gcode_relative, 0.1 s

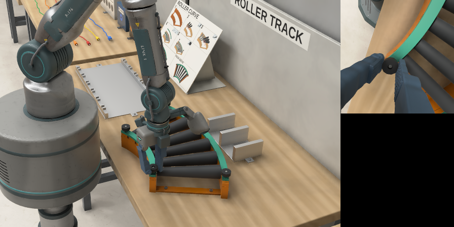R 195 -335 935, 1 1 -100, 99 -14 1, 26. Base. Camera -533 -1235 1838, 56 65 -52, 77 -64 3

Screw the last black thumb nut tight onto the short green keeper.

G91 G1 X-1.5 Y-2.3 Z0.0 A0.1 B0.0 C-12.7 S0.6
